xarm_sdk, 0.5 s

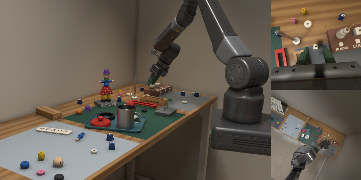R 491 -479 93, 47 -21 -86, -41 -91 0, 39. Base. Camera 222 1256 458, 20 -95 -23, -98 -21 4
arm.set_servo_cartesian([490.8, -478.5, 92.6, 179.9, -30.8, -24.2])
arm.set_gripper_position(303)
base.move(0.0, 0.0, 0.0)

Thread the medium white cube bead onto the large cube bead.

arm.set_servo_cartesian([495.6, -478.4, 67.0, 179.9, -30.8, -25.1])
base.move(0.0, -0.1, 0.0)
